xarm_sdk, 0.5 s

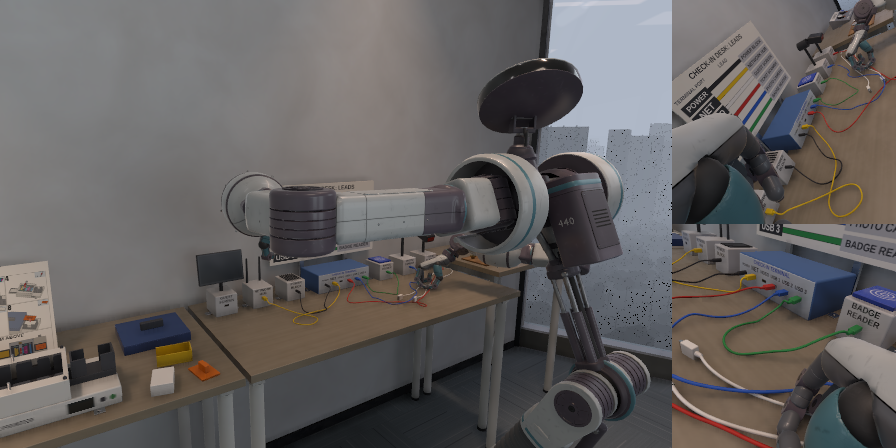R 685 -281 801, -21 36 -91, 84 54 2, 0, tips 24 50 133, 29 64 135, 9 56 78. L 595 493 1086, 14 -10 -98, -60 78 -17, 9, tips 24 -38 133, 26 -80 135, 9 -54 93. Base. Camera -558 1058 1425, 81 -56 -18, -57 -82 0
right.set_servo_cartesian([684.7, -281.2, 800.8, 178.8, -24.2, 122.9])
right.set_gripper_position(0)
right.move_thumb(24.1, 50.4, 133.4)
right.move_index(29.1, 64.1, 135.0)
right.move_middle(8.9, 55.7, 78.2)
left.set_servo_cartesian([594.7, 492.6, 1086.4, -170.2, 2.9, -141.8])
left.set_gripper_position(64)
left.move_thumb(24.3, -37.6, 133.3)
left.move_index(26.2, -79.6, 135.2)
left.move_middle(8.8, -54.4, 92.8)
base.move(0.0, 0.0, 0.0)

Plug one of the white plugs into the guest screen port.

right.set_servo_cartesian([700.8, -301.7, 805.8, 178.7, -24.2, 122.9])
right.move_thumb(25.6, 60.7, 128.3)
right.move_index(29.8, 54.6, 130.1)
right.move_middle(8.9, 55.7, 78.1)
left.set_servo_cartesian([595.1, 492.5, 1086.2, -170.2, 2.9, -141.8])
left.move_thumb(24.4, -37.0, 133.5)
left.move_index(25.7, -80.0, 135.0)
left.move_middle(8.8, -54.4, 92.9)
